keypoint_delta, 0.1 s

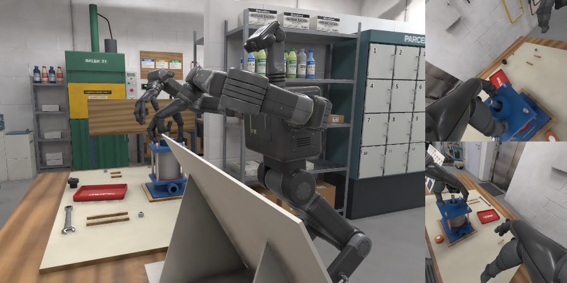R -245 112 1219, 26 94 -22, -63 -1 -78, 91, tips 15 -9 124, 23 98 126, 6 96 125, -10 41 66, -22 39 60. L -149 152 981, -1 100 4, 99 1 17, 62, tips 15 -8 124, 23 -86 126, 7 -85 125, -10 -40 66, -22 -39 59. Base. Camera 343, 0 16 99, 100 -1 0

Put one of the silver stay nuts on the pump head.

R475511497481503491507503520t500512501i500492499m500489500r500500500l500500500 L503468491495499500503499505t500501500i500500500m500499500r500500500l500500500 B500500500
